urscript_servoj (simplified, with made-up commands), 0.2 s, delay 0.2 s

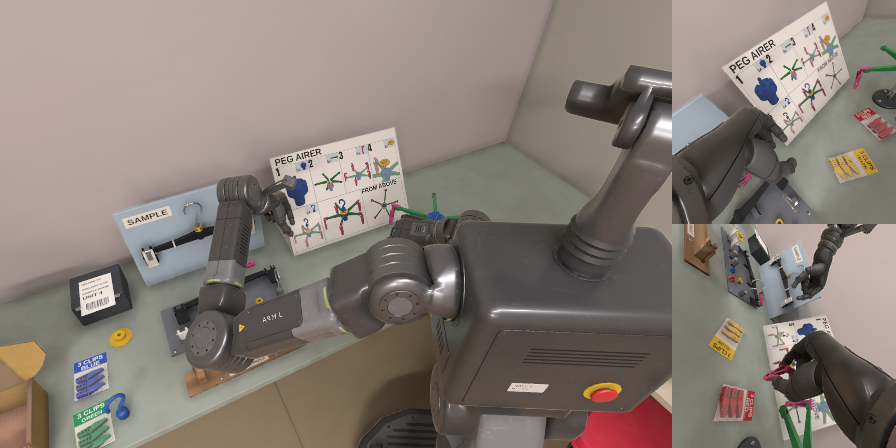R joints 29 4 -59 111 18 -64 -16, 364 165 957, 46 16 -87, 14 96 25, 5, tips 17 33 124, 16 62 125, 6 45 62, -10 43 56, -22 42 50. L joints -10 57 27 107 78 -77 12, 378 440 1001, -5 -38 -92, -100 -4 7, 17, tips 15 -25 124, 15 -69 125, 6 -44 74, -10 -40 66, -21 -39 60. Torso joints 371. Base. Camera -364 306 1709, 73 2 -68, 4 -100 1
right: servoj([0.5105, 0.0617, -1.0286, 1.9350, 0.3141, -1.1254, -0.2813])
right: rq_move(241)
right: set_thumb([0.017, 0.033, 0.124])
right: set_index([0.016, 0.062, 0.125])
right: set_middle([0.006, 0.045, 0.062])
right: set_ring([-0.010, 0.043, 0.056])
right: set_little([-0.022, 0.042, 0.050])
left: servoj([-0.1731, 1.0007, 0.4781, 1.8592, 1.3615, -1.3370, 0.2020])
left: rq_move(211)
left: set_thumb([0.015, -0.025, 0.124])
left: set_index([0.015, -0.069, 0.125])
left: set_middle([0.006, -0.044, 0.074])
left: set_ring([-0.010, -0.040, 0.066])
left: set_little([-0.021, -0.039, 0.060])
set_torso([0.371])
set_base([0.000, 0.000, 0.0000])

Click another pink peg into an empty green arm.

right: servoj([0.5181, 0.0124, -0.9259, 1.8949, 0.3075, -1.3053, -0.0898])
right: rq_move(255)
right: set_thumb([0.019, 0.060, 0.113])
right: set_index([0.020, 0.034, 0.113])
right: set_ring([-0.011, 0.043, 0.056])
right: set_little([-0.021, 0.041, 0.051])
left: servoj([-0.1847, 1.0123, 0.5592, 1.7386, 1.2312, -1.2957, 0.3063])
set_torso([0.370])
set_base([0.000, 0.000, -0.0001])
